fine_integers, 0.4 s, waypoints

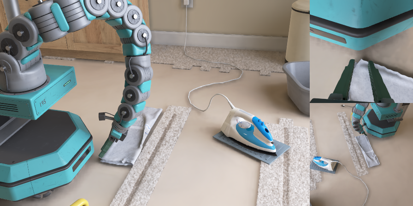R 259 111 40, -55 -13 -83, -24 97 0, 32. Camera 864 -912 885, -30 83 -48, 95 31 -5
25907,11105,4012,3046,-25293,929,3198

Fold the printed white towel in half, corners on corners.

25114,10957,3164,3040,-25282,940,3198
